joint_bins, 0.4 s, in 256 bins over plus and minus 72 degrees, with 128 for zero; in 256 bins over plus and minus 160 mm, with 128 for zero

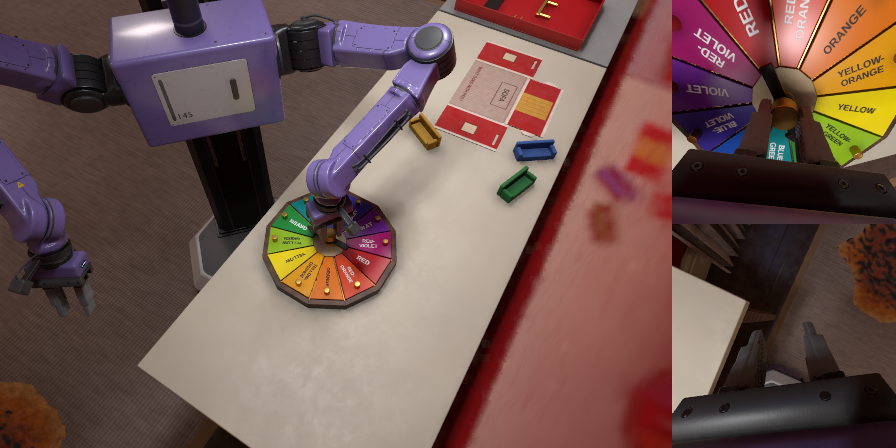R joints 162 36 0 124 92 37 52, 487 -341 155, 38 -9 -92, -22 -97 0, 41. L joints 116 54 51 124 70 80 50, 407 204 75, 0 0 -100, 15 -99 0, 29. Torso joints 713. Base. Camera 981 53 1029, -52 15 -84, 27 96 0

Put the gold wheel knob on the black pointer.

128 128 128 128 128 128 128 111 133 125 123 128 133 123 48 0 128 128 128 128
